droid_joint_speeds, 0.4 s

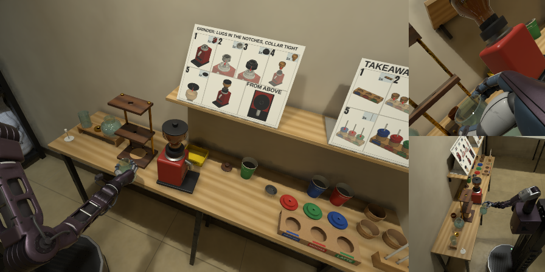R joints -52 38 16 111 63 20 64, 327 -362 134, 84 52 -16, 52 -85 0, 44, tips 13 11 105, 20 68 105, 5 68 105, -9 36 47, -18 35 43. Torso joints 740. Base. Camera -251 -759 867, 76 8 -64, 19 -98 10

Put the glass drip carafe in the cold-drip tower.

[0.00, 0.01, 0.00, -0.01, 0.00, 0.00, 0.01, 0.64, 0.000, 0.000, 0.000, 0.000, 0.000, 0.000, 0.000, 0.000, 0.000, 0.000, 0.000, 0.000, 0.000, 0.000, 0.000, 0.000, -0.021, 0.085, 0.082]
